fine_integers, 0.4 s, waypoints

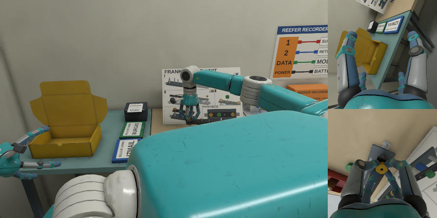R 620 -154 79, 1 0 -100, 78 -62 1, 20, tips 0 -18 123, 16 0 122, 0 16 123, -18 0 123. L 373 426 182, 69 -62 -37, -71 -68 -19, 126, tips 0 73 123, 73 0 123, 0 -73 123, -73 0 123. Base. Camera -232 238 532, 88 -27 -40, -31 -95 -3
62008,-15367,7933,28230,13643,45,2045,0,-1818,12269,1628,0,12225,0,1567,12259,-1769,0,12261,37320,42585,18213,21285,-10752,15575,12610,0,7272,12312,7281,0,12308,0,-7281,12307,-7280,0,12308,0,0,0

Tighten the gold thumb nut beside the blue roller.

61945,-15309,7981,31369,-126,82,545,0,-953,11837,422,0,11617,0,76,11510,-346,0,11590,37296,42591,18226,21282,-10754,15582,12610,0,7274,12311,7282,0,12307,0,-7282,12307,-7282,0,12307,-7,-4,3
